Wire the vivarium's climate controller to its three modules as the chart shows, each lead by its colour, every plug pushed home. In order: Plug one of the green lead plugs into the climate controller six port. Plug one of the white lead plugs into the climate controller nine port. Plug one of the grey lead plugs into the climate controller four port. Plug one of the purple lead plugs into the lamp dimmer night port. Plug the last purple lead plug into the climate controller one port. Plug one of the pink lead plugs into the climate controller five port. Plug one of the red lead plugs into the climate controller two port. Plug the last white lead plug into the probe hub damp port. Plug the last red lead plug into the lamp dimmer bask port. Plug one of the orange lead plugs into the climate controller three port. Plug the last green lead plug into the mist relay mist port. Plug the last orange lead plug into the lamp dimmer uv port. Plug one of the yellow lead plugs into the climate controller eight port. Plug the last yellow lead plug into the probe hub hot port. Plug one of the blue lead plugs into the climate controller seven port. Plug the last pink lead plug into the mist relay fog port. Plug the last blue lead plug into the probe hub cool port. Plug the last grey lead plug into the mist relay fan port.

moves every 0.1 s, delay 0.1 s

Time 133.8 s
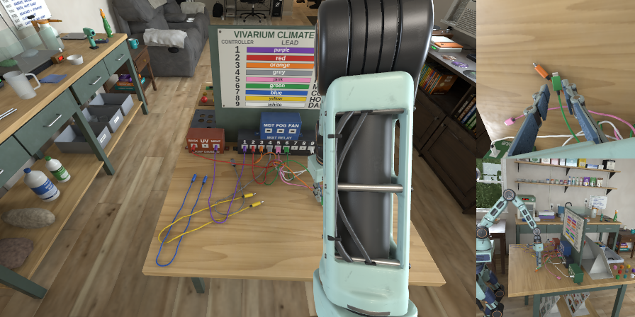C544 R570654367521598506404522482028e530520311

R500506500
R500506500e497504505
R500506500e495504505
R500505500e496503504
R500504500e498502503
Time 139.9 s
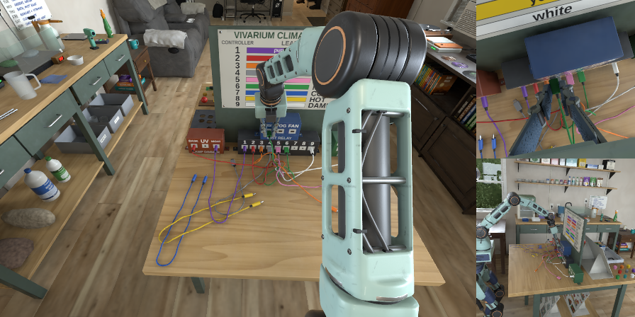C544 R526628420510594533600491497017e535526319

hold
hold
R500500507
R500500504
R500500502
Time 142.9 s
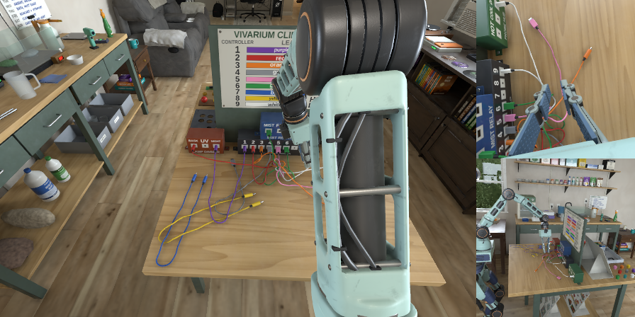C544 R555631384536593502505500400023e525518309

R521509479500533499500
R523509478500533499500
R525510477499533500500
R525511476499532500500
R526511475500530499500
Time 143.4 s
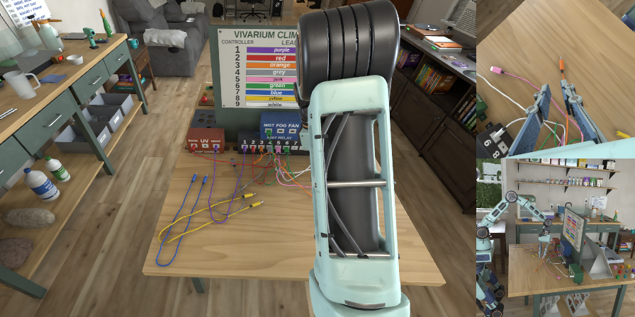C544 R567636372531593479446499416023e527523315

R524511475500525499500
R520511478500518500500
R515511484500511500500
R509512491500505500500
R503510497
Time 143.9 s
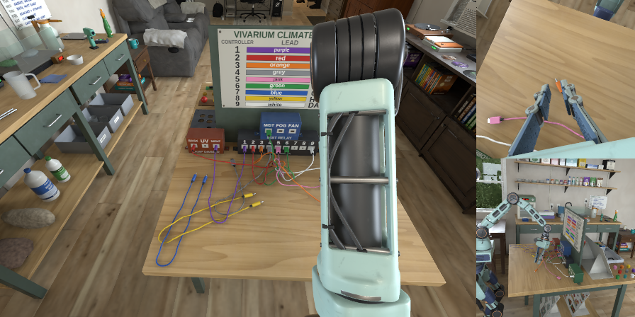C544 R578643361522593470419500441023e532526319

R501506499
R500502500
hold
hold
R497508500500495500500
R494517500500489500500
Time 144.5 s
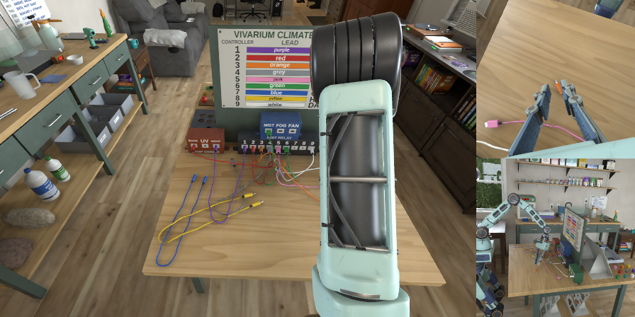C544 R578645361522593470420500441023e532527319

R494523500499484500500
R495524500500483500500
R497523500500488500500e499505505
R499520500500495500500
R500516500
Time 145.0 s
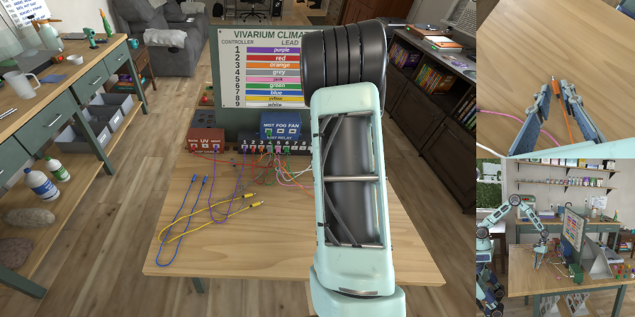C544 R576656361529593475436499423023e530530322

R500509500501500500477
R500504500
hold
hold
R499501500
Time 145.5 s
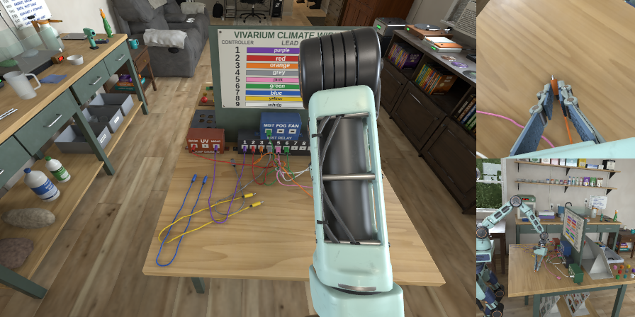C544 R576660361529593477437500422012e530532324

R499493500
R497481499500499500500
R488469495500493500500
R475465491500485500500
R460466488499477500500
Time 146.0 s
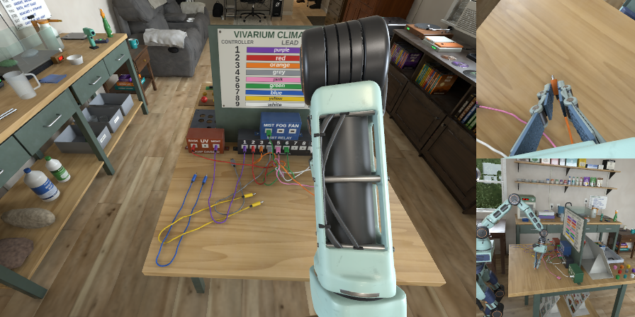C544 R574653360530593478441500420012e529526318

R451471487499472500500
R449478490499469500500
R450485494499468500500
R452490499499468500500
R453493501499468500500
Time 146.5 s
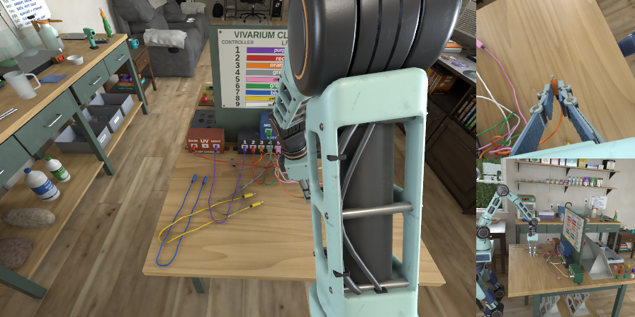C544 R549639355538593496489501401012e520511296

R456495503499468501500
R457496505499468501500
R458497508500468501500
R458498511500468501500
R460498515500468501500
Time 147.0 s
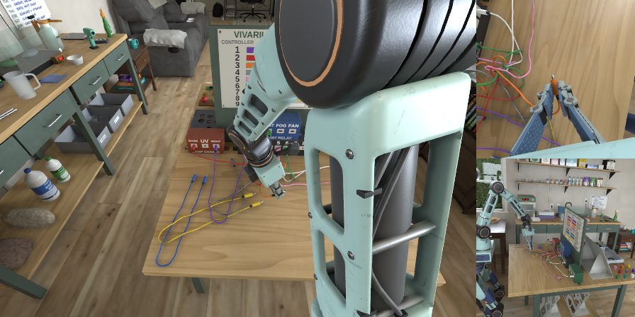C544 R525636357533593518548500413012e518507286

R461499519500467501500
R461500524500467501500
R462500528500468501500
R463501531500470501500
R464501533500472501500
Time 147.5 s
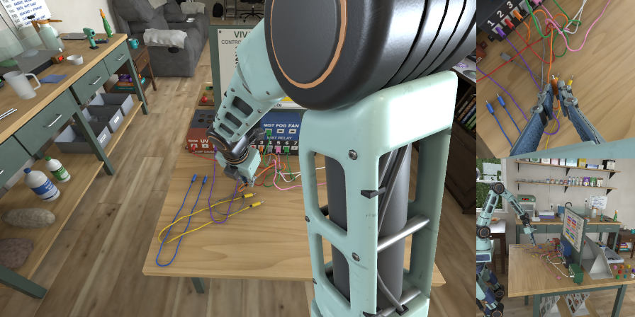C544 R503636368517593533590499456012e517508288

R468501531500477500500
R472501528500482501500
R476501524501488501500
R480501519501492501500e501509516
R484501515
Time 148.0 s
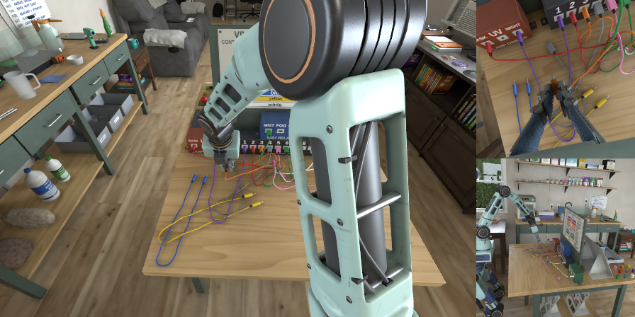C544 R487636383503593537600500493012e516514299

R489501511
R494500505
hold
R500500500
hold
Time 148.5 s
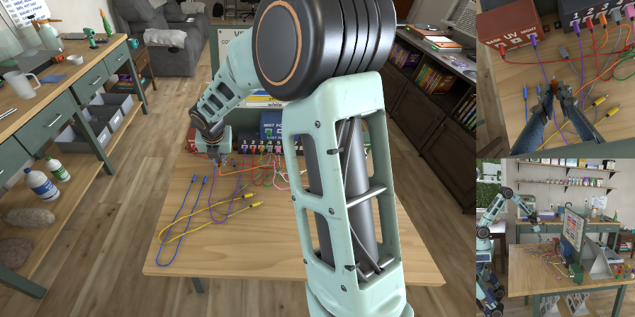C544 R481636388501593537600500497012e516516304

hold
hold
R494502508
R488504517
R484506524
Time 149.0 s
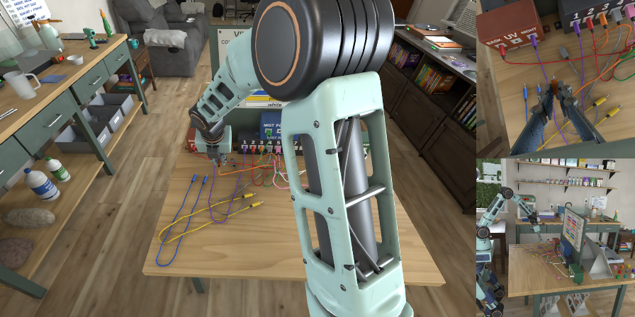C544 R480637390501593537600500497012e515517305

R483506526
R482506526
R482507526
R483507526
R483508526
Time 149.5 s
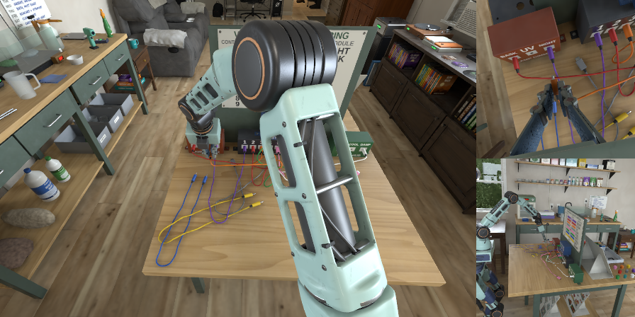C544 R471640403502593537600500496012e510527315

R484510526
R486513523
R491515517
R496516511
R499514507
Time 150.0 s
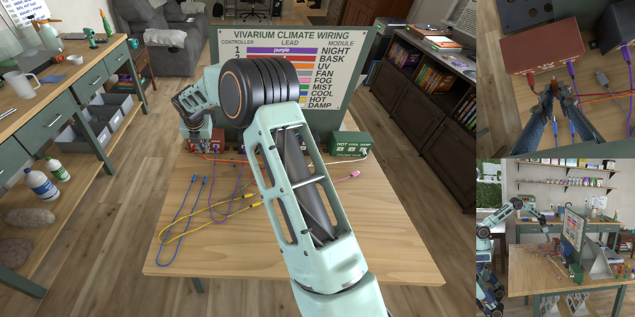C544 R464646415502593536600500496012e505540324

R500510504
R500504502
hold
hold
hold
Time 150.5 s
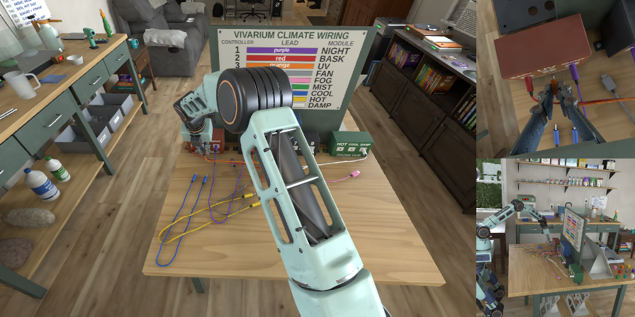C544 R464651418501593537600500497012e504544327

R498499502
R497498503
R497499504
R498499505
R499500506
R500500506
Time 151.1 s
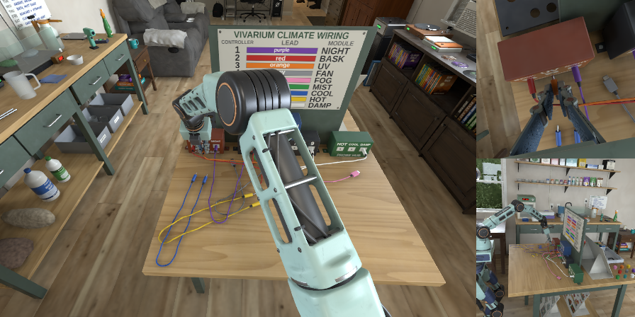C544 R463650419501593537600500497012e504545327

R501500506
R500500507
R500500508
R500500509
R500500510
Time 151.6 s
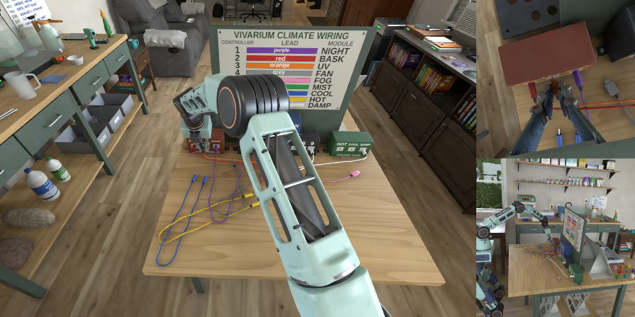C544 R463650422502593536600500496012e504548329

R501500512
R501500512
hold
R500500507
R500500505
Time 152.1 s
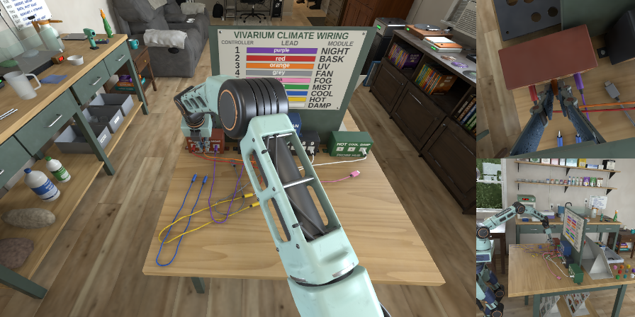C544 R463650423501594535600500497012e504549331

R500499502
R500499500
R500499499
R500499499
hold
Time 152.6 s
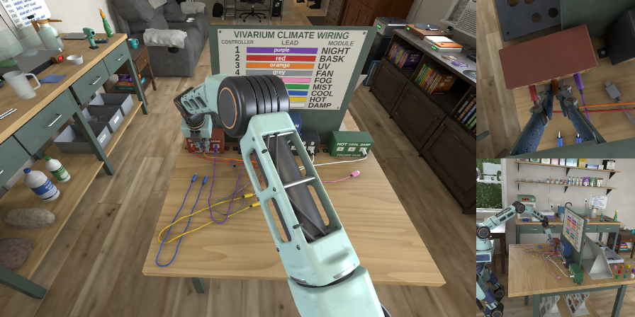C544 R463650422501593537600500497012e504548329

R500499499
hold
R500499499500500500510
R500499499500500500507
hold
hold
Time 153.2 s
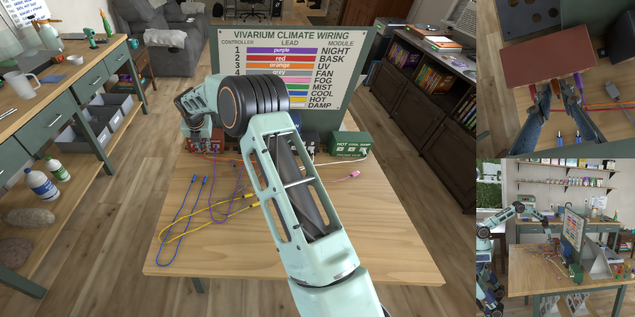C544 R463650422501593537600500497019e504547329

R500495498
R500484493
R504477485500503500504
R513478475500509500500
R520485470500514499500
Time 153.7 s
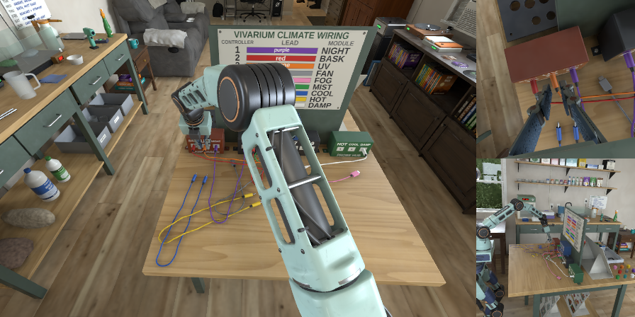C544 R464643417502593537600500493022e504542326

R522493472500517499500e500478481
R521498475499518500500e499485486
R521500478499519500500
R518500479499519499500
R517501480499518499500
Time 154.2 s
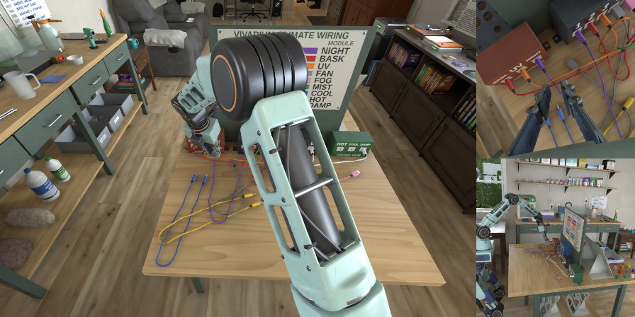C544 R475640404514593535592501462023e504530315

R517501481500518499500
R518500481500518499500
R517501481499518500500
R517501481499519500500
R517500481500518499500
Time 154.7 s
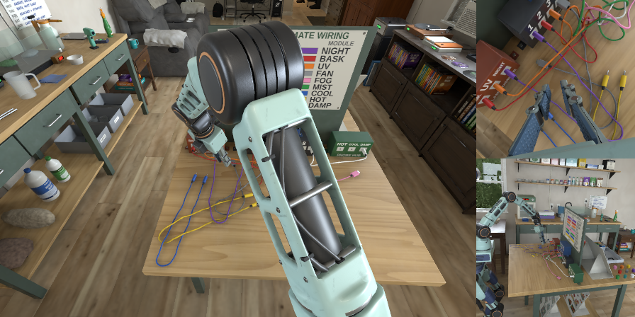C544 R485641393525593528574500433023e501526310

R517500481500518499500
R518500480499518500500
R520501480499518500500
R521500478500518499500
R522501476500517499500
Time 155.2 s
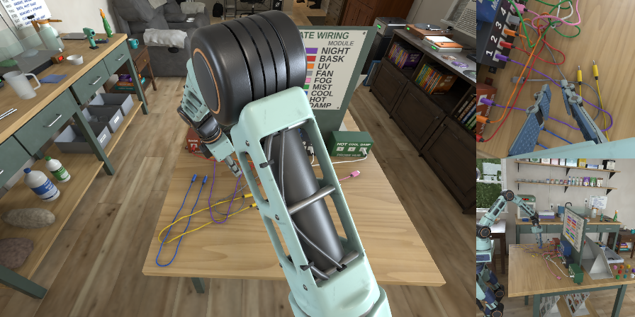C544 R495641382533593518547500412023e500524306

R522502477500515500500
R519504480499511500500
R513506486499506500500
R507509492
R503508497
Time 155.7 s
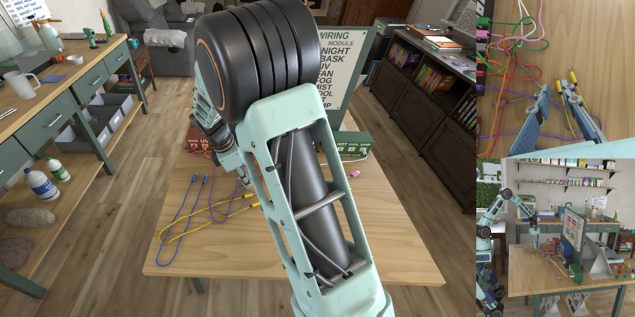C544 R504643372535593510528500404023e502521303

R501505499
hold
hold
hold
R498509500
R497518500501498500500
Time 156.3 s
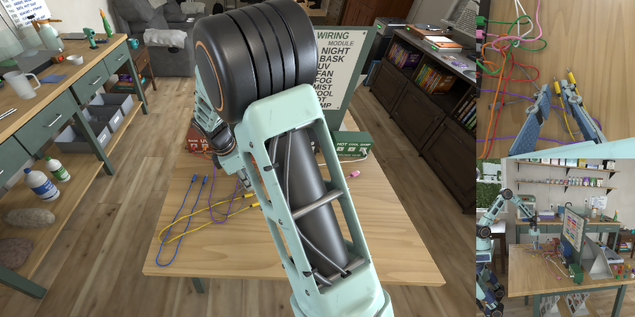C544 R505645372536593510528500404023e502521303

R498524500501497499500
R499525500500497500500
R499523501500498500500e496511511
R500518501
R500512500
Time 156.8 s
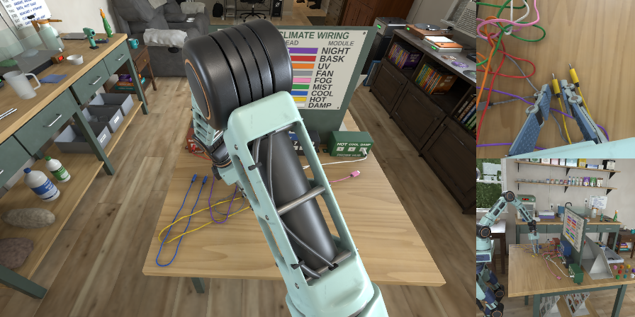C544 R504657372536593512532500405023e498527308

R500507500
R500503500
hold
hold
R500502499500500500477
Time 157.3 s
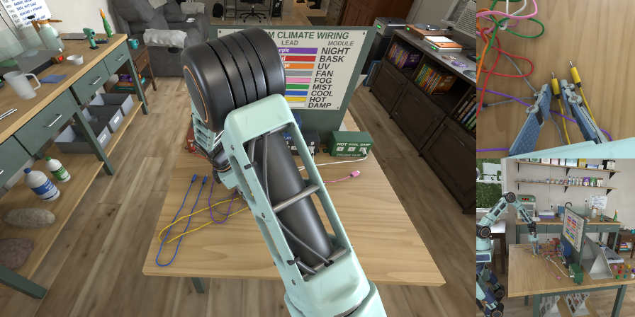C544 R504660372536592513532500405023e497528310

hold
R500502499499500500500
hold
hold
hold
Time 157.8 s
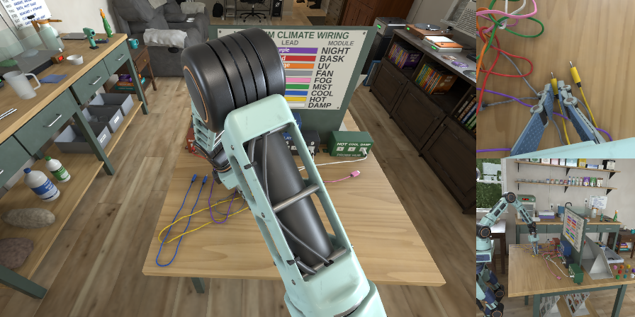C544 R504660372536593512532500405011e497529310

R500499500
R500490500
R502479500500499500500
R515473495500495500500
R530473490500491500500
R540478487500487500500
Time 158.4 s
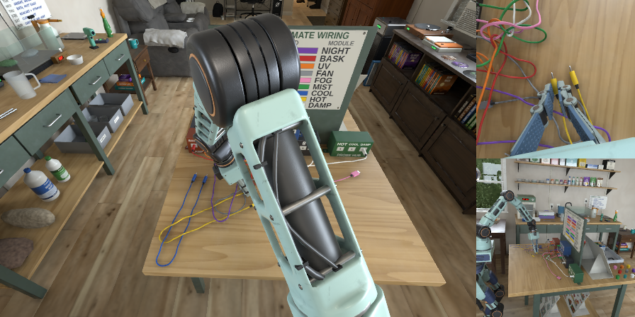C544 R507653371535593514535500407011e501523305

R544483487499484500500
R544487490499482500500
R542489495499482500500
R541490501500482499500
R538491507500482499500
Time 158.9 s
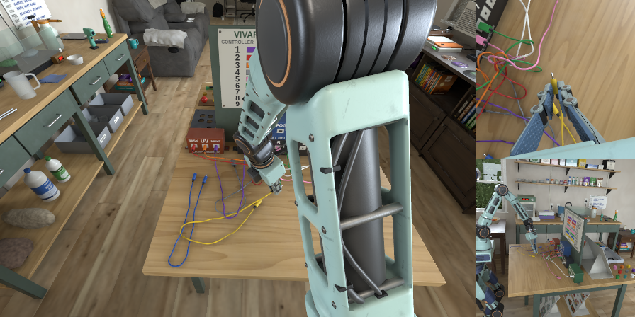C544 R529644366529593523562500421011e516511295

R535492513500482500500
R533493517500482500500
R530494522500482500500
R529495526500481500500
R527496529501481500500
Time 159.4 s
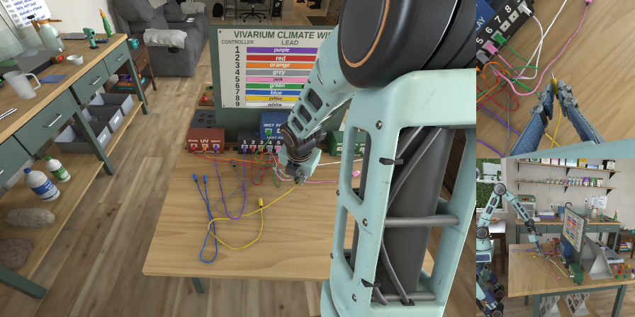C544 R548640373520593532584500446011e531509294

R525498532501481500500
R521501537500481500500
R518503542500481500500
R513506544501483500500
R508509543501485500500
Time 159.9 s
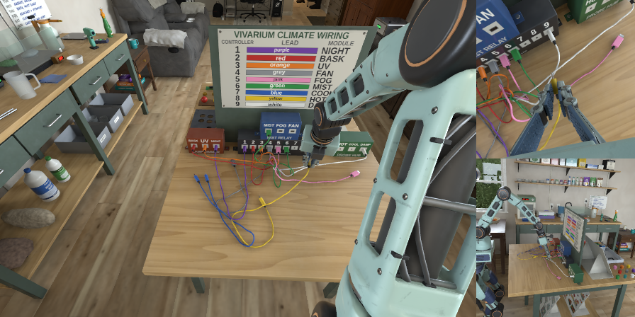C544 R561639392508593536598499479011e551515302

R505512538501489500500
R504513532501493500500
R502515522
R500516514
R500514508
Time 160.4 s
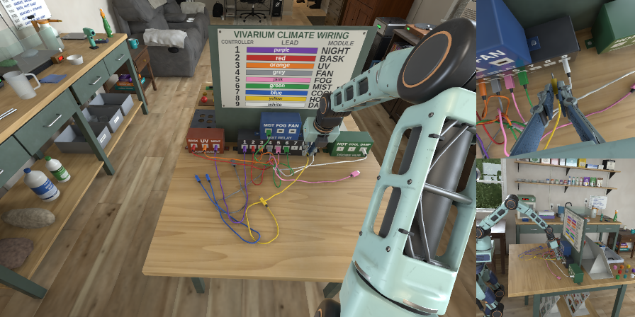C544 R564645411501593537600500497011e562528314

R499509504
R500504502
hold
R500500499500499500500
hold
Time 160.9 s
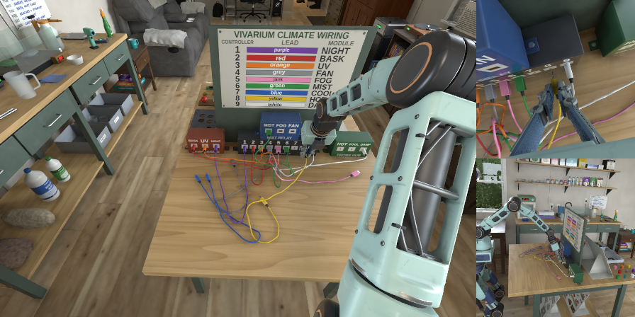C544 R564650414502593538600500496011e562531318

R500500500
hold
R500501502502500500500
R499502503505500501500
R499501504
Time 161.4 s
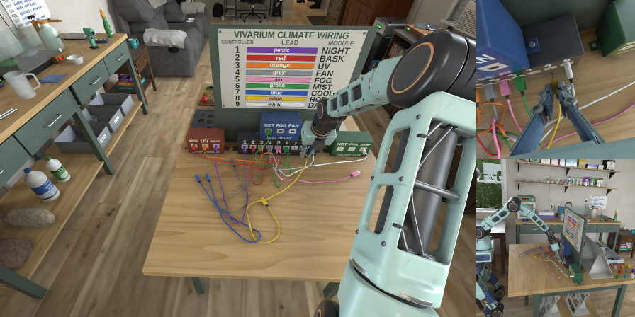C544 R564650414501592539600500497011e562531317

R500500505
R500500506
R500500506
R500500506
R500500506
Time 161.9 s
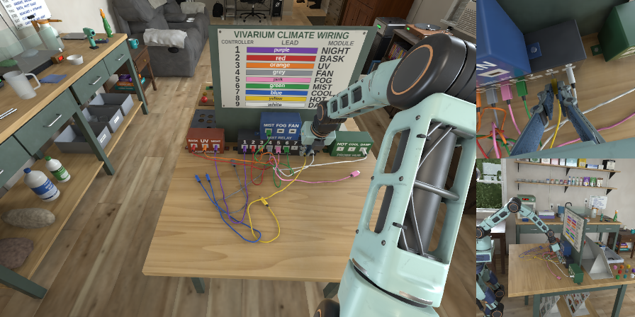C544 R564650416501591541600501497011e562533318

R500500507
R500500508
R500500508
R500500509
R500500511
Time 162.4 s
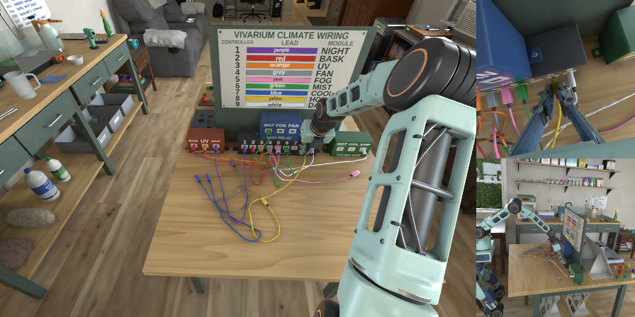C544 R564650418501591541600501497011e563534320

R500500512
R500500511
hold
R500499506
R500499504
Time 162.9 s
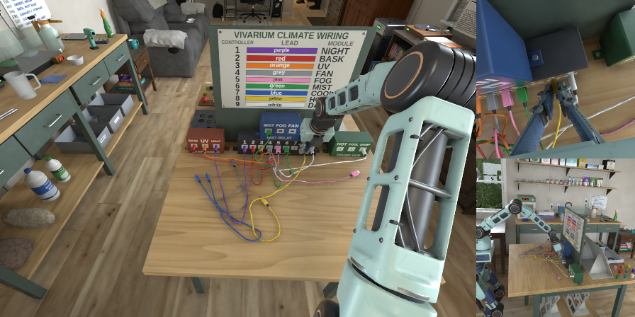C544 R564650420501592540600501497011e563535321

R500499502
R500499499
hold
hold
R500499499501500500510
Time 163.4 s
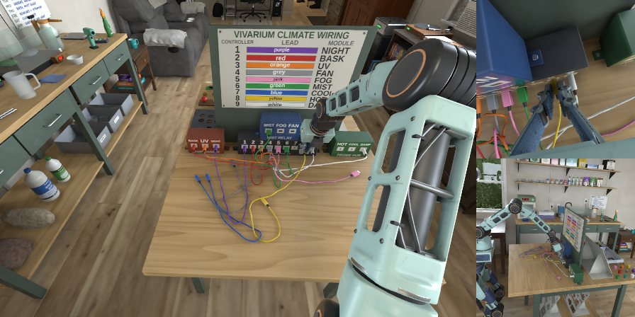C544 R564650419501591541600501497011e562534319

R500499499501500500507
hold
hold
R500497498
R499486493
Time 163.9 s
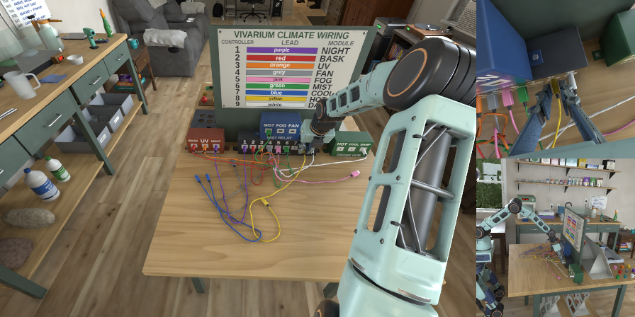C544 R564650419501591542600501497018e562534319

R497475486500499500505e501482482
R489470477499496500500e501476475
R481474469499493500500e499474471
R473479465499489500500
R469486462498486500500
